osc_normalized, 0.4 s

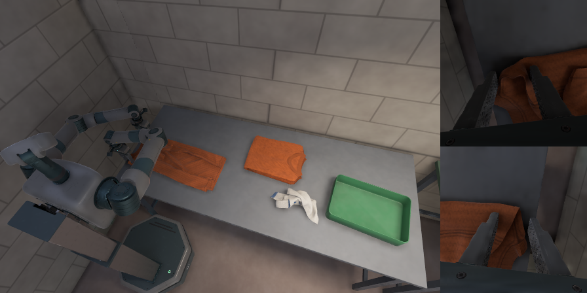R 439 204 27, 0 0 -100, 5 100 0, 45. L 668 189 26, 0 1 -100, -5 -100 -1, 49. Base. Camera -117 -809 1342, 52 27 -81, 33 -94 -10

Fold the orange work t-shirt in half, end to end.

[0.000, 0.000, 0.000, 0.000, 0.000, 0.000, 0.30, -0.003, 0.038, -0.002, 0.004, -0.003, 0.000, 0.31, 0.000, 0.000, 0.000]
